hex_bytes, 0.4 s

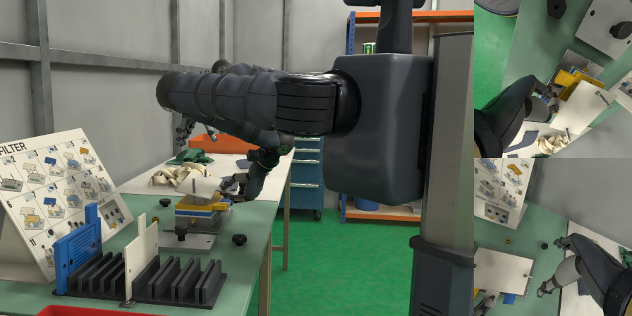R -122 177 1351, 10 98 -17, -91 16 38, 96, tips 15 -12 123, 21 106 124, 4 106 125, -13 107 122, -28 104 102. L -31 301 1230, -81 24 54, -20 -97 12, 0, tips 15 -41 123, 23 -54 125, 7 -53 126, -10 -41 59, -21 -39 54. Base. Camera 398, 0 17 99, 100 -1 0

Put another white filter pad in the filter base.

800800800800800800000800800800800800800800800800800800800800800800800800800800800800FA57C29B08D98236FD86E8216F888C8008008007F37F77FF800800800
